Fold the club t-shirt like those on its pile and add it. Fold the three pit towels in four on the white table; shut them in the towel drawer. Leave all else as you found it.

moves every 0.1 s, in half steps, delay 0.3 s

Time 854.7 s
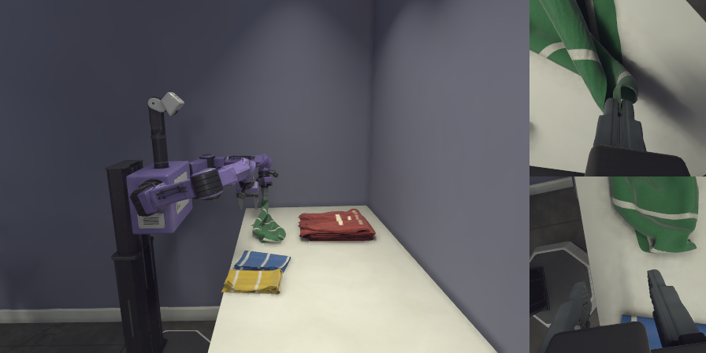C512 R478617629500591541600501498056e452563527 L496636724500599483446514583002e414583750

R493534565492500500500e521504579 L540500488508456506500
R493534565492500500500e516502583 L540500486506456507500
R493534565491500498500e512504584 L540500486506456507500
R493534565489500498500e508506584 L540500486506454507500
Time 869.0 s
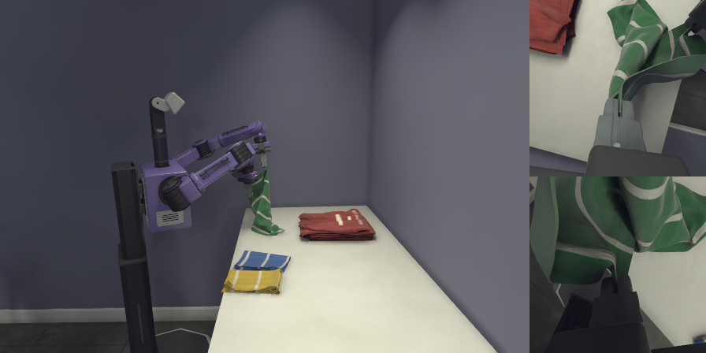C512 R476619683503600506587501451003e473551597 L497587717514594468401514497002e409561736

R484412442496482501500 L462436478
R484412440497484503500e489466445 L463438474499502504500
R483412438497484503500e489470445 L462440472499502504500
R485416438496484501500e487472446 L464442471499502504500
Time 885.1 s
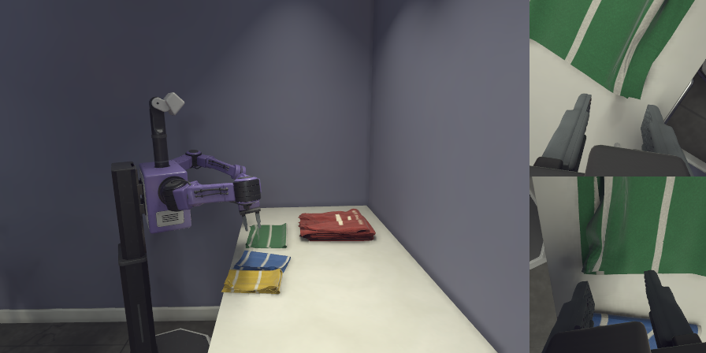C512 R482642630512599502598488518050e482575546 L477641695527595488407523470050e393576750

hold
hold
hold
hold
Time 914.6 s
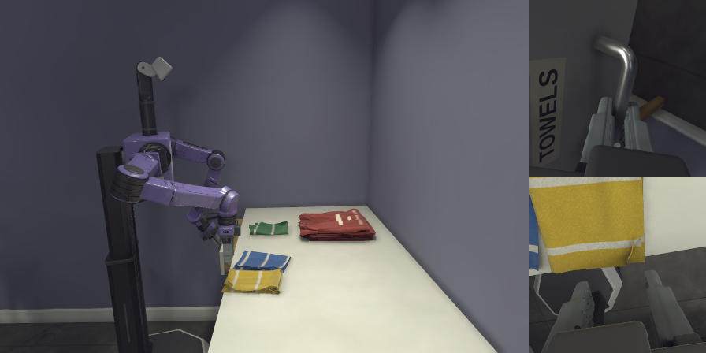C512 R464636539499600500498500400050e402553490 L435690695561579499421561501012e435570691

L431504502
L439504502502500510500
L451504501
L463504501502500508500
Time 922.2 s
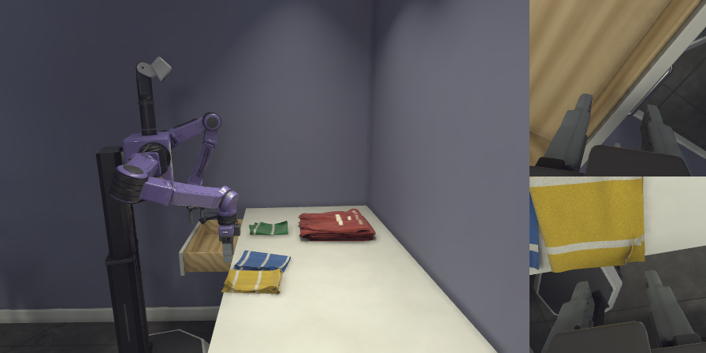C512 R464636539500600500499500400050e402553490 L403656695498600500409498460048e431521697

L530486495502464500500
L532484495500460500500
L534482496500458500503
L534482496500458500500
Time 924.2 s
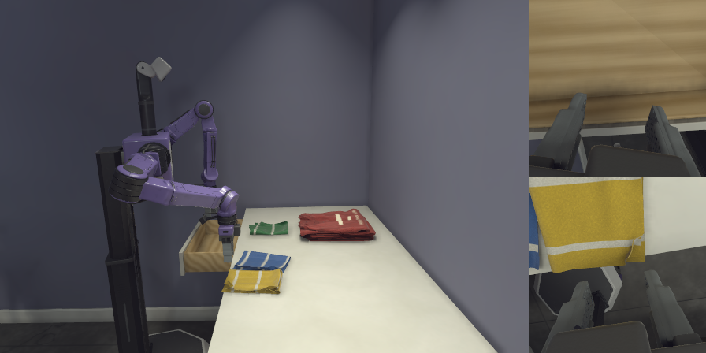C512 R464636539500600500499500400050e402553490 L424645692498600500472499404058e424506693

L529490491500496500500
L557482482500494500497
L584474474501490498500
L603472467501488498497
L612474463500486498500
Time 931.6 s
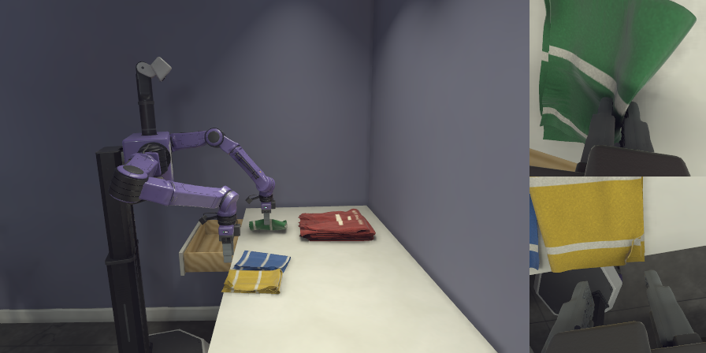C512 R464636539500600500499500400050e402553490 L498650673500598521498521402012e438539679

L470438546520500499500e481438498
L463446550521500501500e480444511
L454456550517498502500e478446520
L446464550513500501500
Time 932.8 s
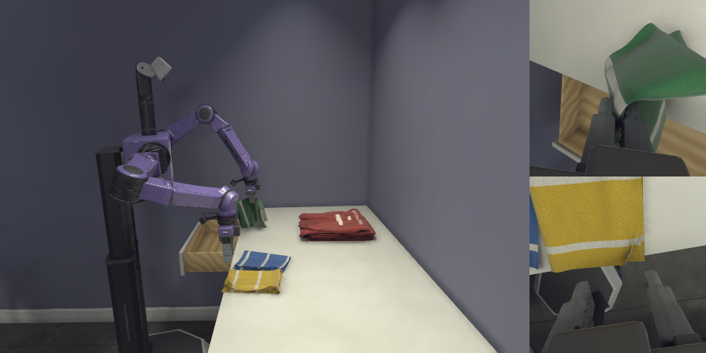C512 R464636539500600500499500400050e402553490 L478627693501589546498546411011e428512682

hold
hold
hold
hold
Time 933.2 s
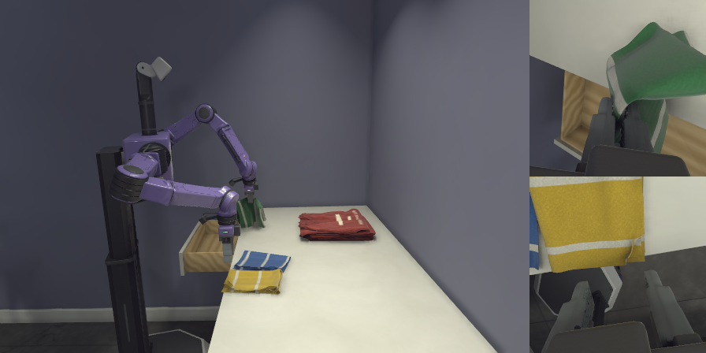C512 R464636539500600500499500400050e402553490 L477627694501588547499547412011e428511682

hold
hold
hold
hold
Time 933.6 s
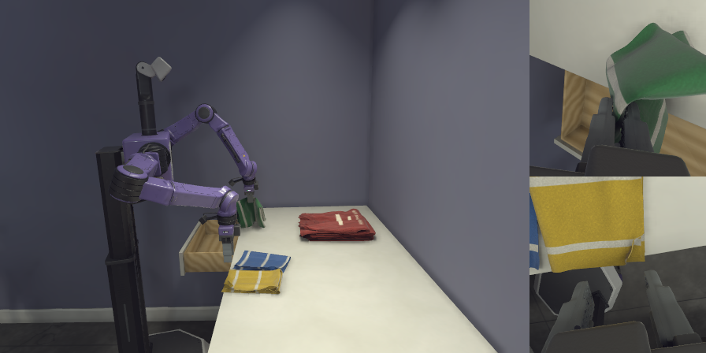C512 R464636539500600500499500400050e402553490 L477627694501588547499547412011e428511682

hold
hold
hold
hold
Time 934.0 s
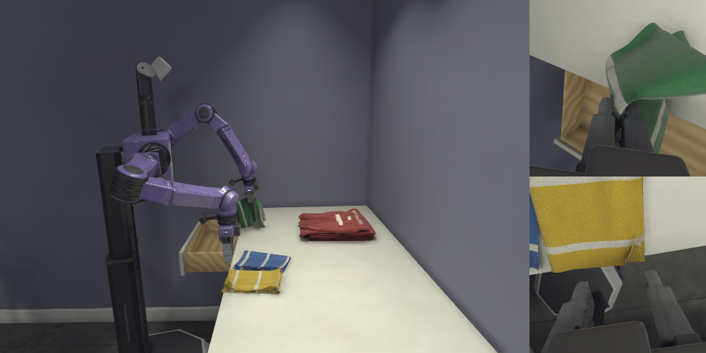C512 R464636539500600500498500400050e402553490 L477627694501588547499547412011e428511682

hold
L487492513
L472484529
L450478551
L436476567498500500500e464452537
L425480575e461452542
L421484581
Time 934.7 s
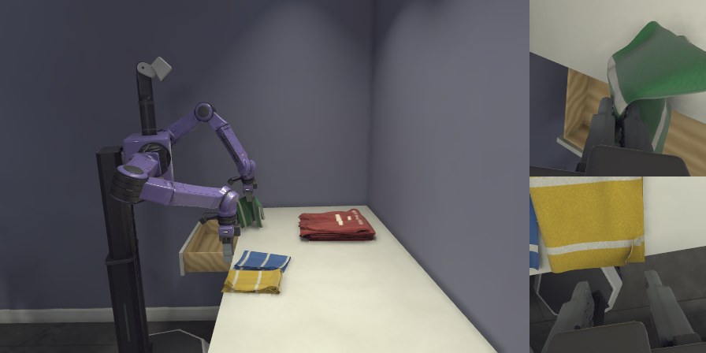C512 R464636539500600500498500400050e402553490 L474626697501588547499547412011e427510682

L421492583498500500500
L421498583
L419506581496500501500e471478532
L418512579e476484530
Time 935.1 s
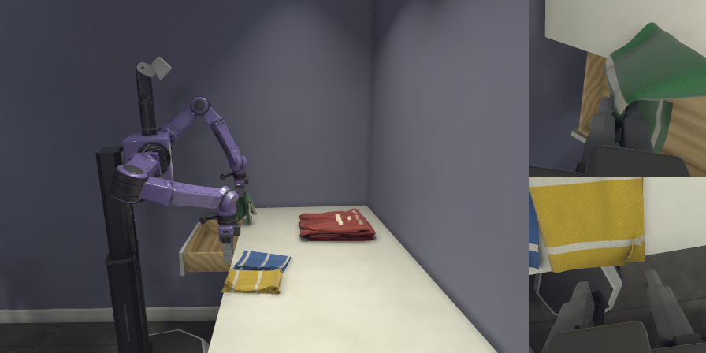C512 R464636539500600500498500400050e402553490 L464623708501589546499546411011e421502688

L418516579
L420522579498500500500
L424528580498500500500
L430538578496500501500e524524505
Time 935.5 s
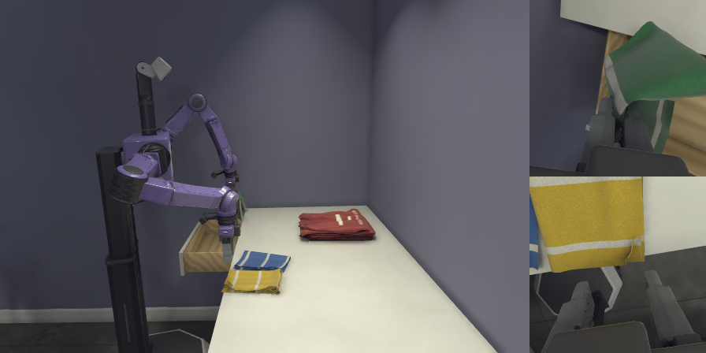C512 R464636539500600500499500400050e402553490 L451623722501590544498544410011e416497693

L448556574e544548504
L464574566e547564534
L480592554
L489602542
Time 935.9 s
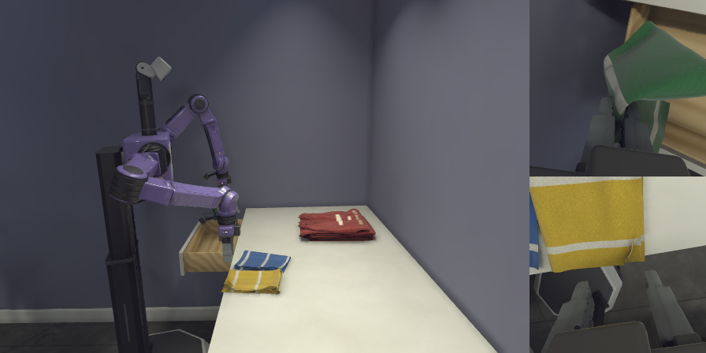C512 R464636539500600500498500400050e402553490 L437629736501590543498543410011e416499695

L495608530
L499608521
L499590513
L501566506
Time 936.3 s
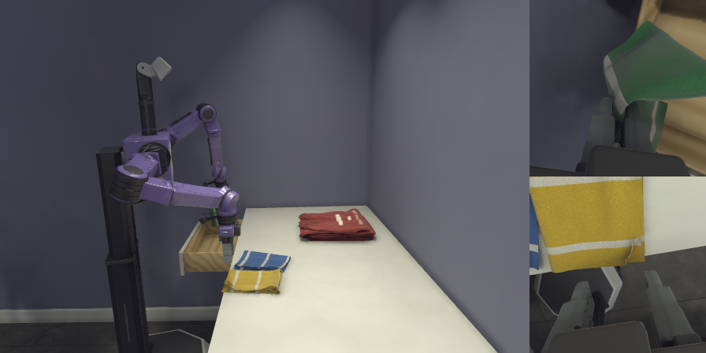C512 R464636539500600500499500400050e402553490 L433644745500591542498542409011e423510704

L500538502
hold
hold
hold
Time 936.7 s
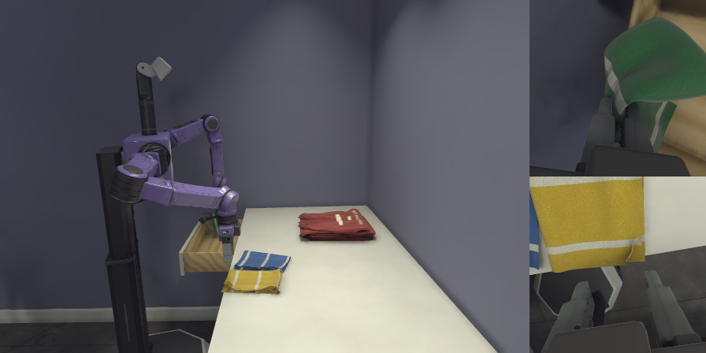C512 R464636539500600500498500400050e402553490 L433659748500591542498542409011e426525715

hold
hold
hold
hold
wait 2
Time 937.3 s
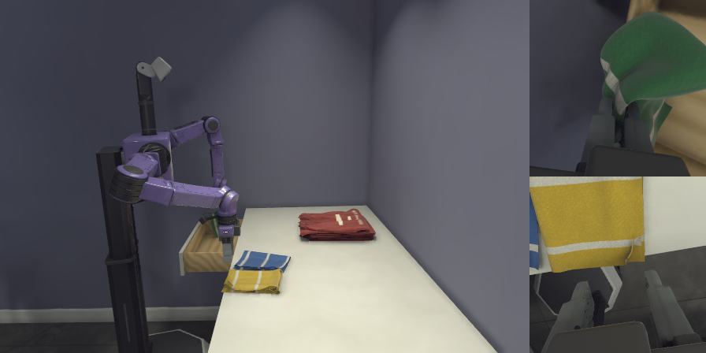C512 R464636539500600500499500400050e402553490 L433660748501591542498542409011e426527717

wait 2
L503510495502500500500
L504522491504500499500
L504536483506500501500
L505546476506500501500
L505550470508500500500
L506550464510500500500
L505548460510500500500
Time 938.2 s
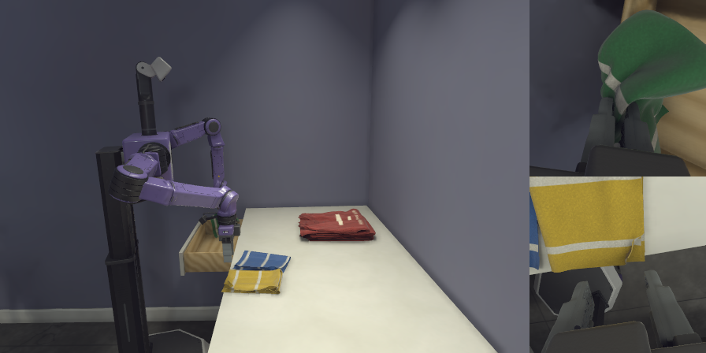C512 R464636539500600500499500400050e402553490 L433663746501590544498544410011e427530716

L504544456510500500500
L503542454510500500500
L501542454510500500500
L501544454510500500500
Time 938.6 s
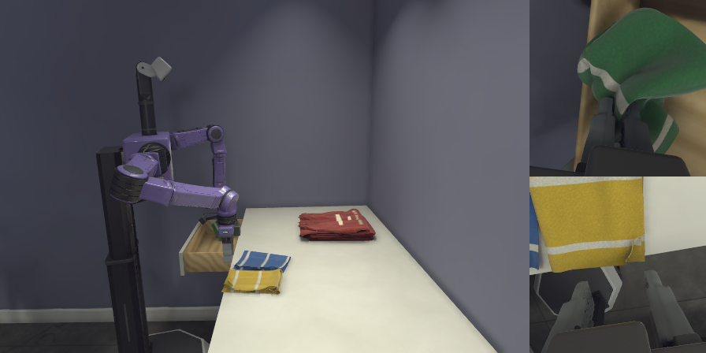C512 R464636539500600500499500400050e402553490 L434671741500587549498549413011e431539712

L502544456510500500500
L502544456510500500500
L502544456508500500500
L502546456508502500500
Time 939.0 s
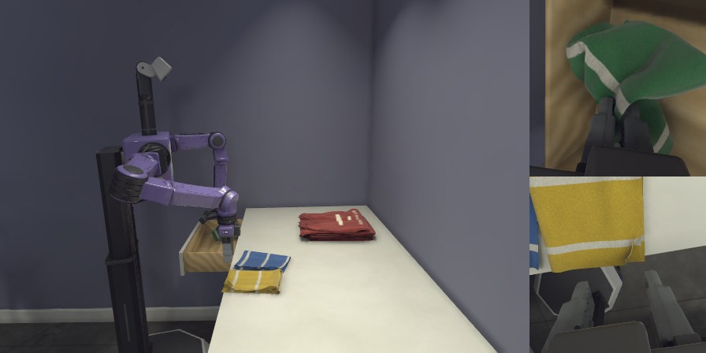C512 R464636539500600500498500400050e402553490 L435678734500584554499554416011e435548705

L502544458508502498495
L500538465506500499495
L500528473504500499495
L500516484
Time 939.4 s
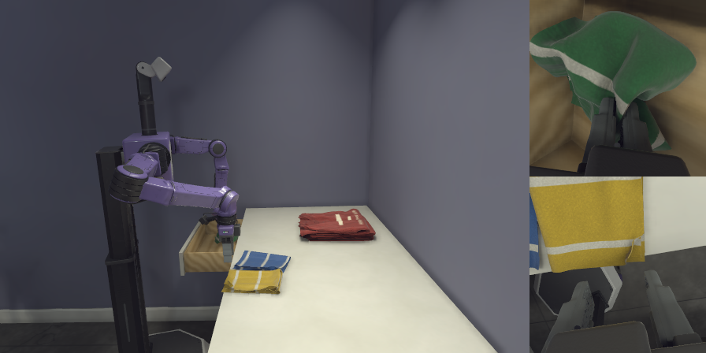C512 R464636539500600500499500400050e402553490 L435686726500581559498559419010e436557698

hold
hold
hold
hold
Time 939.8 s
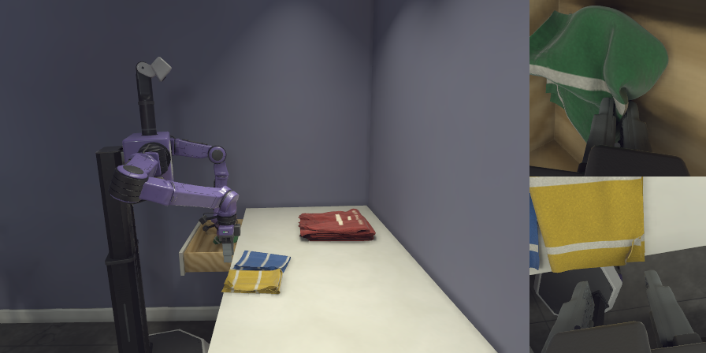C512 R464636539500600500499500400050e402553490 L435691721501579561498561421010e436564694

hold
L500494502500500500516
L501488504500500500540
L500480502
L499478496
L498478484498500500500
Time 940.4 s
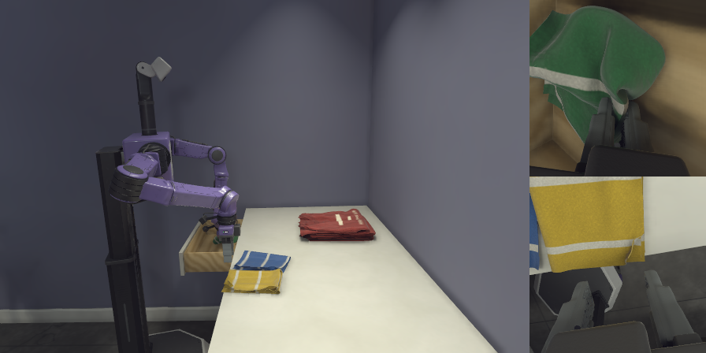C512 R464636539500600500499500400050e402553490 L435691721501579561498561421024e436564693

L499478471494500499505
L497468462490500500500
L497456460486500501505
L491448469478500501500
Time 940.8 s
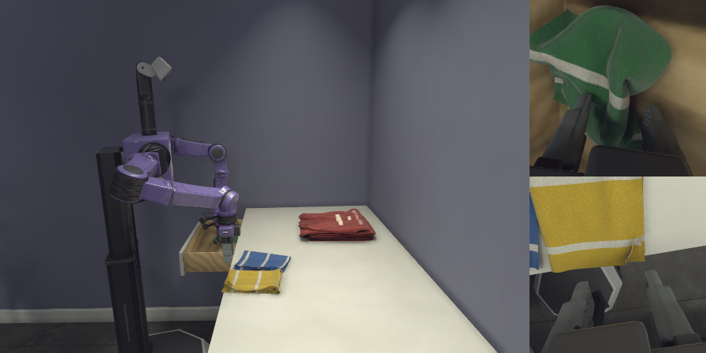C512 R464636539500600500499500400050e402553490 L435688721501579561498561421050e437560693

L486448483467498502505e489420558
Re502496500 L478444493461498501500
L471440501459500501504
L466436506459500501500
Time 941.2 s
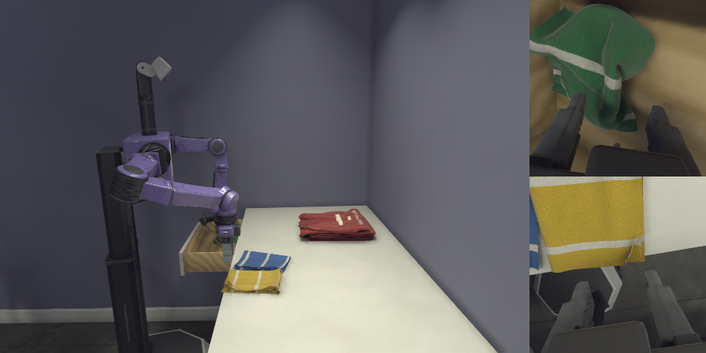C512 R464636539500600500499500400050e402553490 L435682715501583556498556417060e438552693

L463438507463500501500
L469448507471500501500
L477460506480500501500
L486478503488500501500
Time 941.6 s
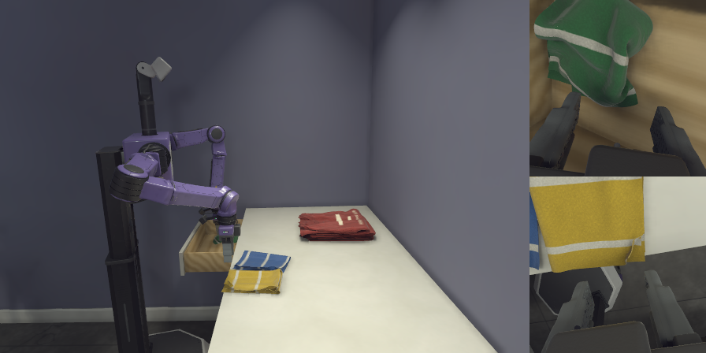C512 R464636539499600500498500400050e402553490 L431673714500593538498538407069e433537707

L494490501
hold
hold
hold
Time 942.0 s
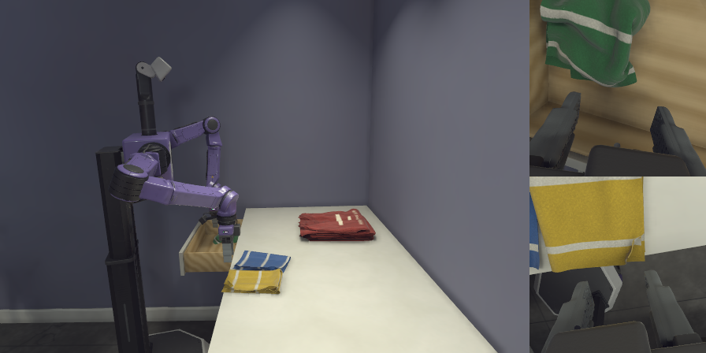C512 R464636539500600500499500400050e402553490 L426664715500598521498521402069e425527717

L505500495500492498503
L510500489498482499507
L518500481496468499500
L523502476493460497503
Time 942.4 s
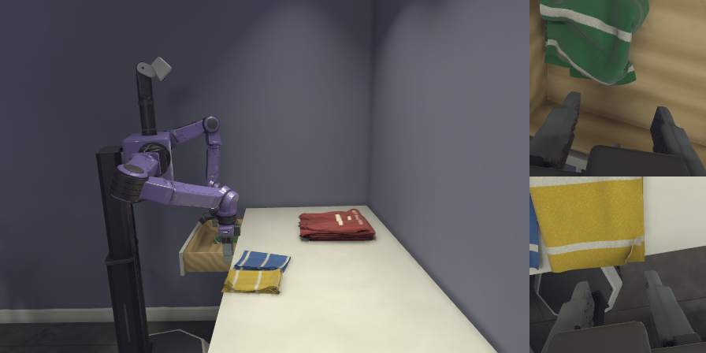C512 R464636539500600500499500400050e402553490 L426664715500598520498520402069e425527718

L526502471491454498500
L526502471491452498504e512500474
L524504472491452498500e513500476
L522504472491452498500
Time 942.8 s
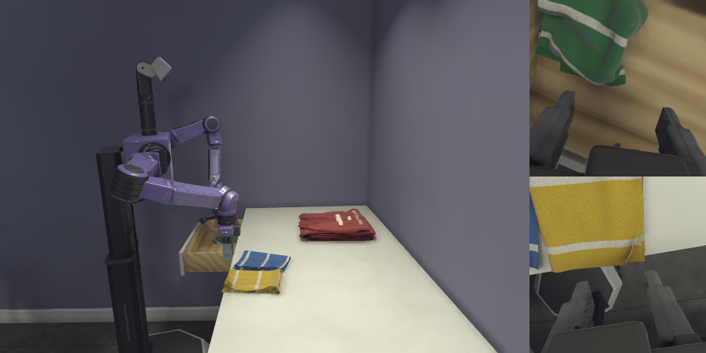C512 R464636539500600500499500400050e402553490 L428664712498598518513518403079e426527716

L521504475493452496500
L517506477495452495503
L516508480498452492500
L515510484502452489500
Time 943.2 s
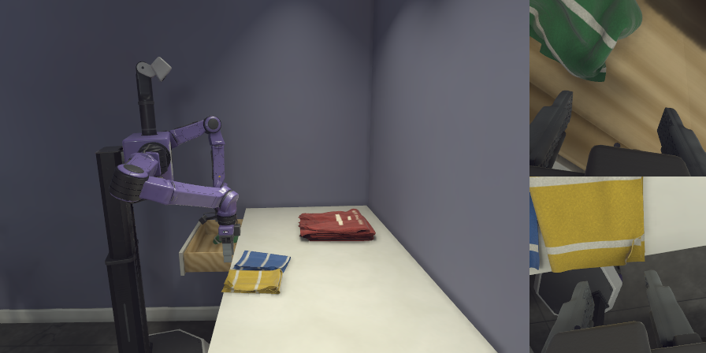C512 R464636539500600500498500400050e402553490 L433664707495599512543513410083e428527712

L513512485505454488500
L513516487507454488500
L512520489507454488500
L512522489507452486503
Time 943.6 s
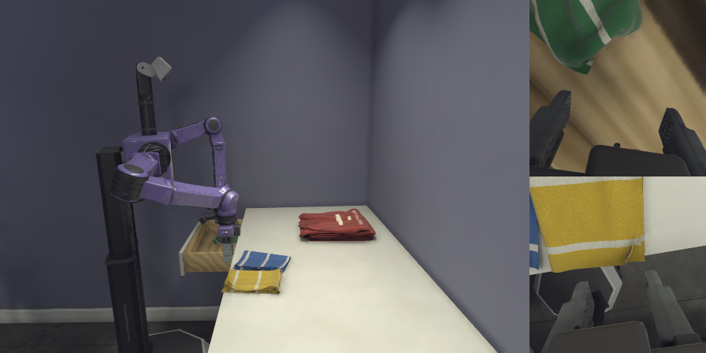C512 R464636539500600500499500400050e402552490 L436666704496599510566510426086e429528712

L512526491507452486500
L510528489507452486500
L508530490507454488500e496546526
L507530488507458488500e468570571
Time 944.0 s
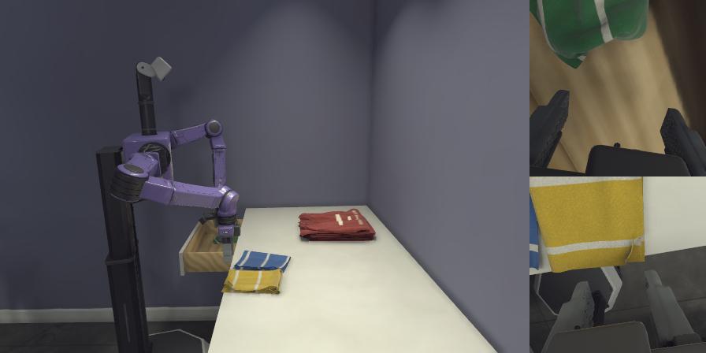C512 R464636539500600500499500400050e402552490 L438669702500599514584507447089e429533713

L505526485504464489500e437596607
L503520495504472491500e415602617
L504510507503482493500e429578583
L502504510503490497500e459542543
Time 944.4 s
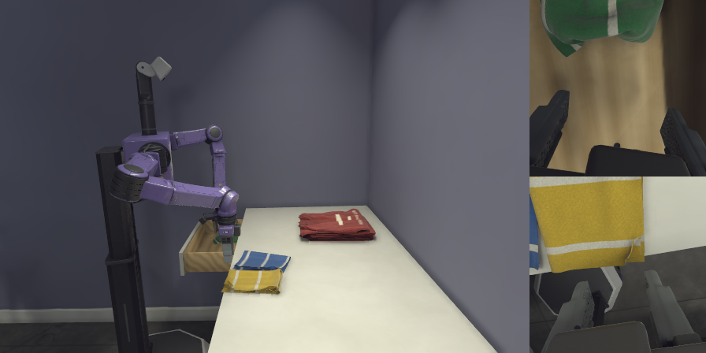C512 R464636539500600500498500400050e402552490 L439674699503598518595503470089e428541718

hold
hold
hold
hold
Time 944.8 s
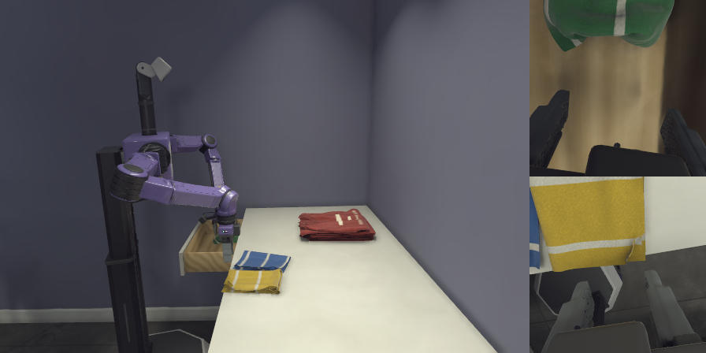C512 R464636540500600500498500400050e402553490 L439676700504598520598500481089e417554733

hold
hold
L498500500
hold
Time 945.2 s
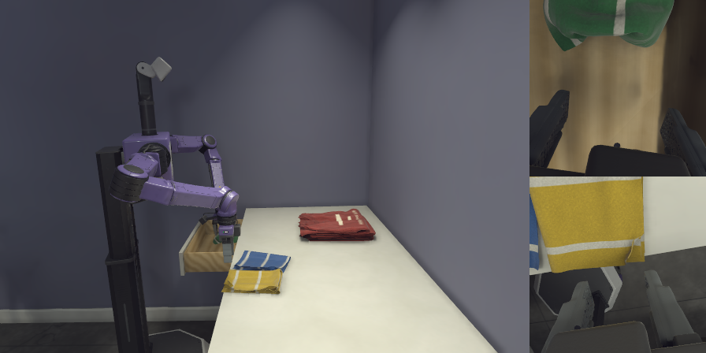C512 R464636539500600500499500400050e402553490 L439676700504598520598500481089e417555734

hold
hold
L489500513496502501500
L477500526494504501494
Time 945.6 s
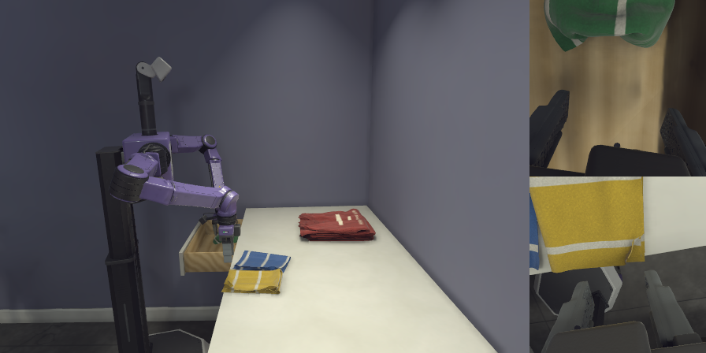C512 R464636539500600500499500400050e402553490 L439676700504598520598500481089e417555734

L463500544490506502500
L454500558486508503497
L450500567484508504500
L449502572482508504497e416484555
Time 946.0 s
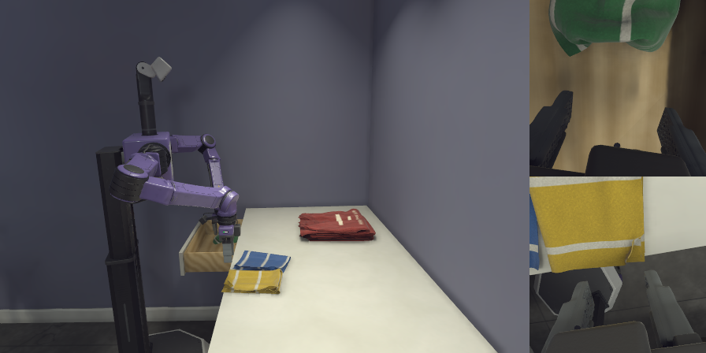C512 R464636539500600500499500400050e402553490 L437676702503598518598501480083e415554736

L454508573482506504500
L458512574482504504500
L467514561484502504500
L478512544488500503500
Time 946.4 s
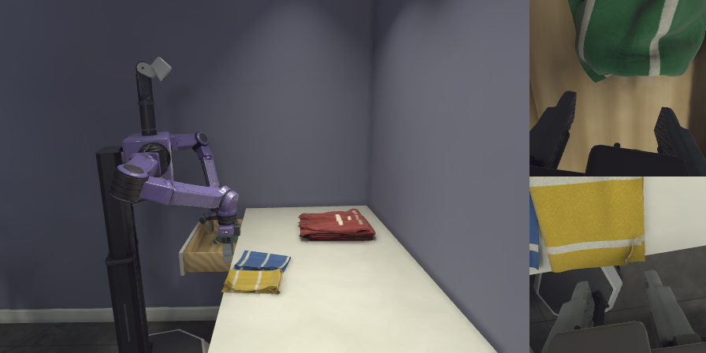C512 R464636539500600500499500400050e402553490 L429676713502600509597500475076e404551744

L488508526
hold
L499500504
hold
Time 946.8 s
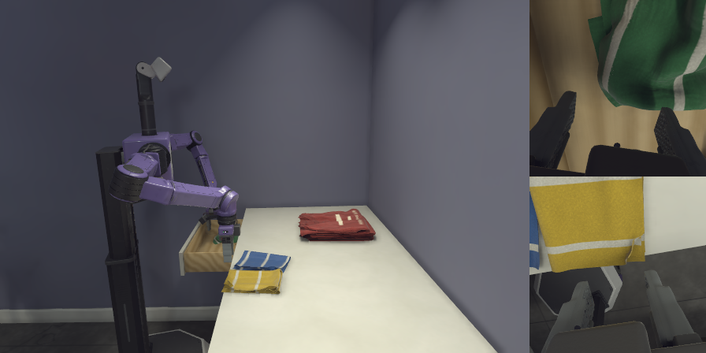C512 R464636539500600500498500400050e402553490 L424678723500600501597500474076e394550749

hold
L499508513500496500497
L498520525500492498493
L497534540499486496500
L497544548499482496497
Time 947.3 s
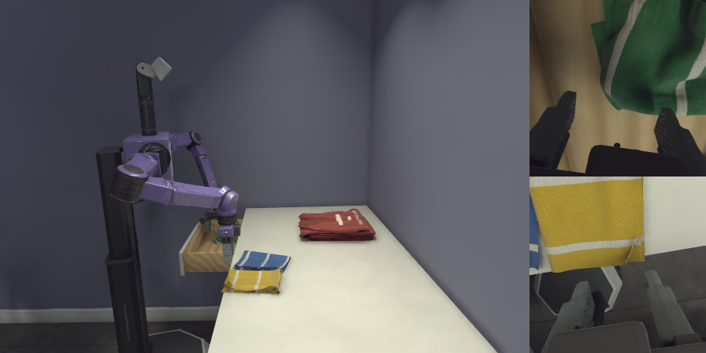C512 R464636539500600500498500400050e402553490 L423679724500600500597500474076e393550749

L497556548499480496500
L500562541499480496500
L501556529499486496500
L500542516
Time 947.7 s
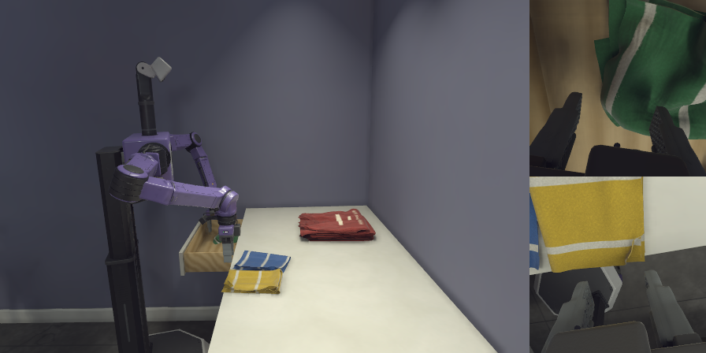C512 R464636539500600500499500400050e402553490 L423683729501600500598499480066e393552750

L501528506
L500518502
L500514500
L500512500
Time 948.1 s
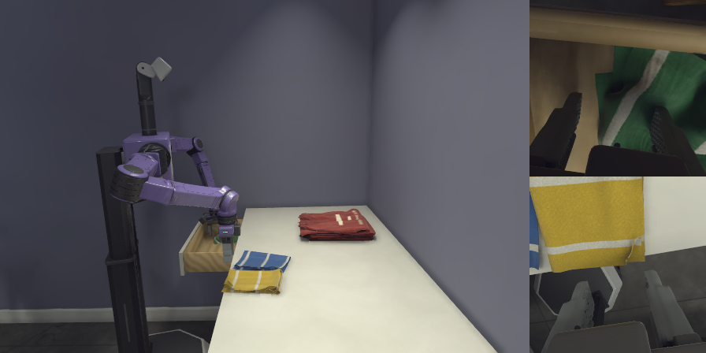C512 R464636539500600500499500400050e402553490 L423692735503600499599497489066e395559748

L500510500
L500512500
hold
hold
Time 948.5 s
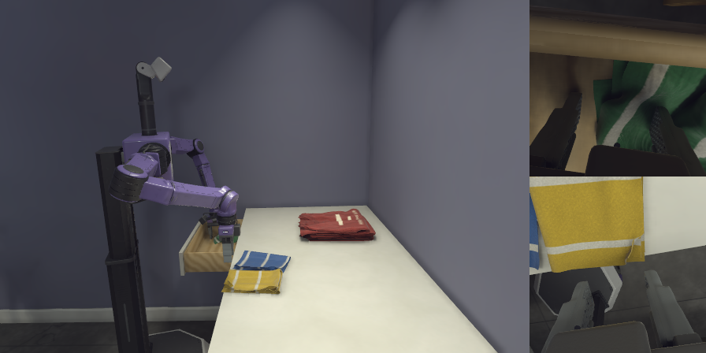C512 R464636539500600500499500400050e402553490 L423695735504600499599496490066e396561747

hold
L502508500499500502492
L506504501499500504484
L506504501
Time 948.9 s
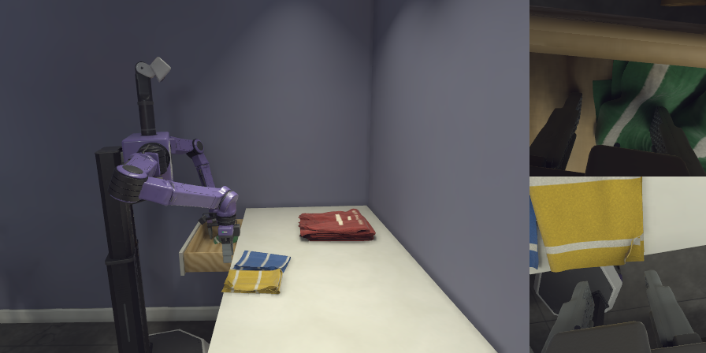C512 R463636539500600500499500400050e402553490 L423695735505600500599495490066e396561747

L506504499501500504490
L510506500
L510506498500500502490
L512506499
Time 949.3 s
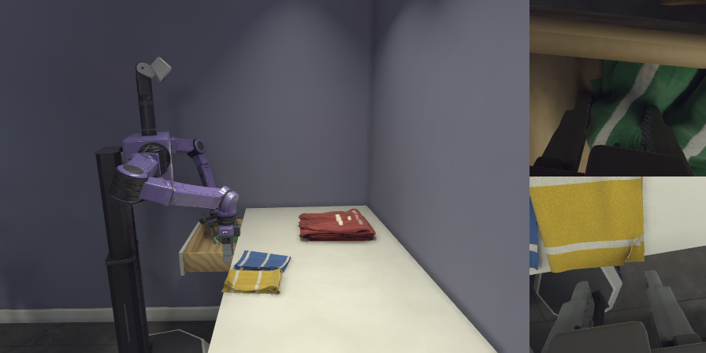C512 R464636539500600500498500400050e402553490 L424695735504600499599496490050e397561747

L510506500500500502493
L512506499
L512508499499500502490
L514508499498500500490
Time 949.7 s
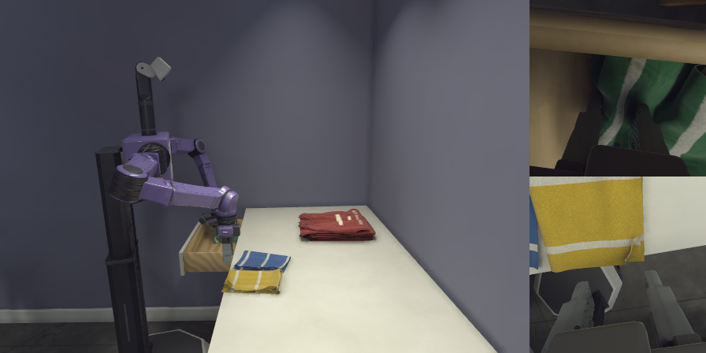C512 R464636539500600500499500400050e402553490 L426695735504600500599496490031e399561746

L512508499498502500492
L514508499500502500500
L514510499500500500495
L512510499500500500495
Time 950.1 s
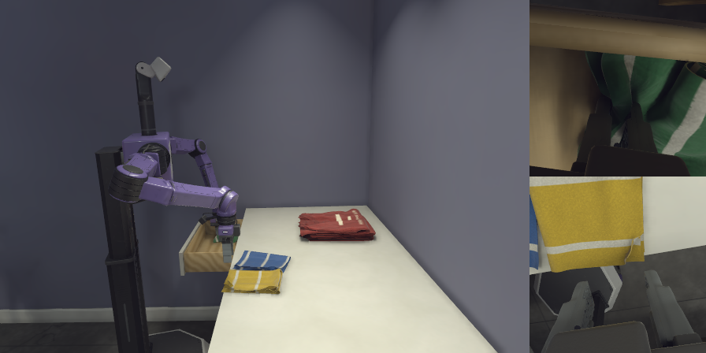C512 R463636539500600500499500400050e402553490 L428695735504600500599496490015e400561745

L508510500
hold
hold
hold
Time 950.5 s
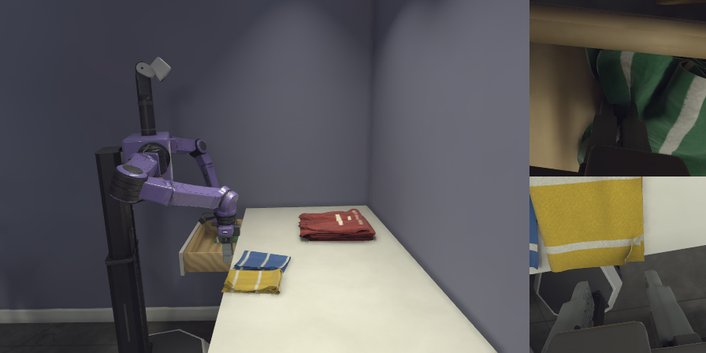C512 R463636539500600500499500400050e402553490 L430695734504600500599496490008e401561744

R507494511500492500500 L504494499500500502500
R513488520500484500500 L506476499e490482509
R520482532500474500500 L507448496499500504500e483462514
R522478540500470500500 L507422494499500504500e474444521
R523478544500468500500 L508406490499500504500e470436521
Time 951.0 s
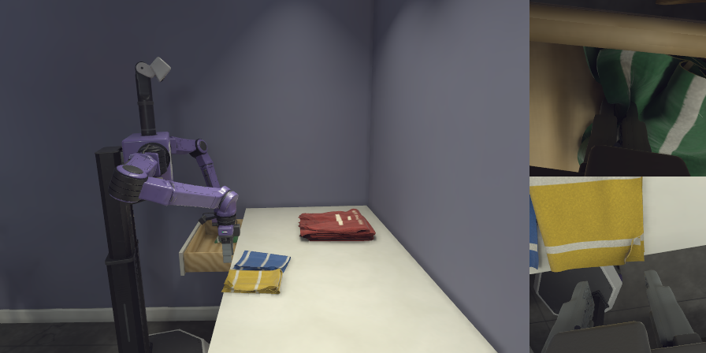C512 R464636539500600500499500400050e402553490 L430695734504600500599496490006e402561744

R521480546501468498500 L505404488501500504490e461434519
R521482546503464495500 L505404488501498504500e459438518
R522484548504462491503 L505406488e453442517
R522486548505460488500 L505404488500496502500
